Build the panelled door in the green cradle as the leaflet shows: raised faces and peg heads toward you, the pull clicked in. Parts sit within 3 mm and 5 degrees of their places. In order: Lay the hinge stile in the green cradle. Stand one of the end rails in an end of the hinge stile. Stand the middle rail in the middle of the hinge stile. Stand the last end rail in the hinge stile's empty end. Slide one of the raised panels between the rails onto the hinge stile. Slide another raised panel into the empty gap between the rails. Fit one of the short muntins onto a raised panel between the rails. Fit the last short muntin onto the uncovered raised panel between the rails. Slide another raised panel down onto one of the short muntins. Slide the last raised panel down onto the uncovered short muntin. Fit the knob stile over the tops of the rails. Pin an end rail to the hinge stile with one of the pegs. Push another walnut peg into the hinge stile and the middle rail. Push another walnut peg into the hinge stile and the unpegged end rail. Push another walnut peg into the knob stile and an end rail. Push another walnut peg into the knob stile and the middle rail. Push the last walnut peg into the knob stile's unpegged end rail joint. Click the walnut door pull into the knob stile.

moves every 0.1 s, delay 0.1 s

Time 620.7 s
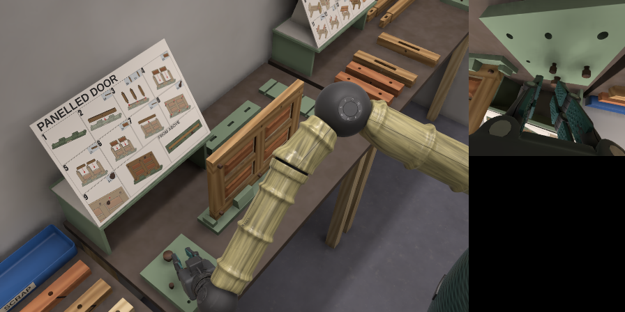C549 R468780399461558572412500452026e556676431

R500499500500500500500
hold
hold
hold
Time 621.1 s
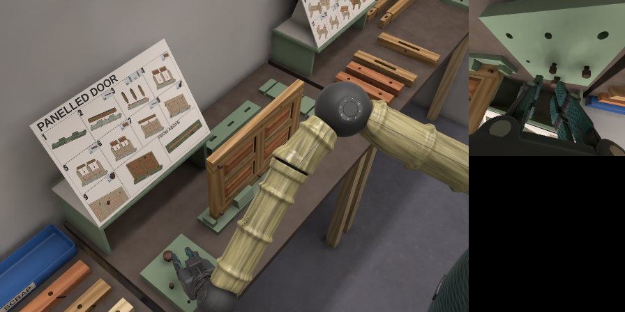C549 R468780399461558572412500452026e556676431

hold
R501500500
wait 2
R501505500
R501510500
R500511500
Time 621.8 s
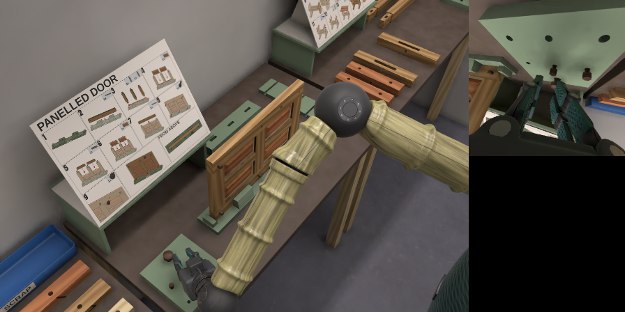C549 R468783400461558572412500452026e555677431

R500508499
R501505499
hold
R500501500
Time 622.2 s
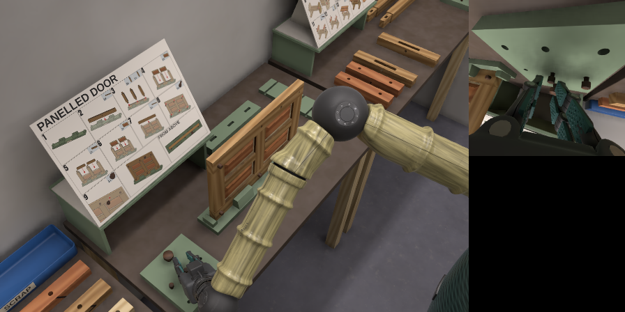C549 R468785399461558572412500452026e555678430

hold
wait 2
R500500500501500500474
hold
hold
